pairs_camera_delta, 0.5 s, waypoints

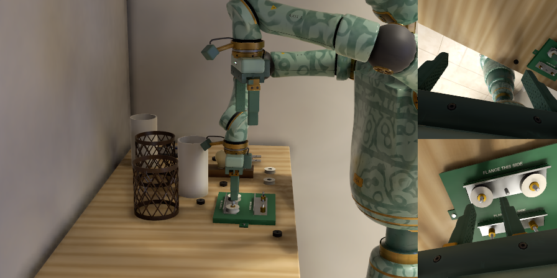R 72 150 1744, -1 96 28, 10 -28 96, 36. L 79 -56 1321, 0 96 28, -16 -27 95, 110. Base. Camera 1593, 0 -96 -28

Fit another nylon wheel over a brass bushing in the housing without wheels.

R: position x=+86 y=-66 z=+173 rotation rx=+0.1 ry=-0.8 rz=-0.6 grip=+20 | L: position x=-1 y=+1 z=+0 | base forward=+0 left=+0 turn_left=+0.0
